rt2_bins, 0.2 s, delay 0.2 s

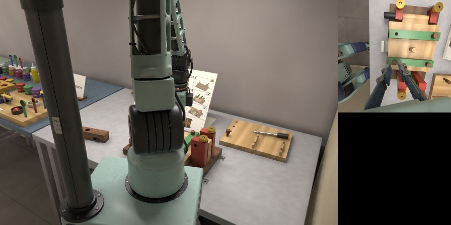R 347 9 990, 1 1 -100, 100 0 1, 24. Base. Camera -458 -131 1500, 87 18 -45, 20 -98 0

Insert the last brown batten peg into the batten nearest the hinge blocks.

0 136 122 143 128 128 124 181 128 128 128
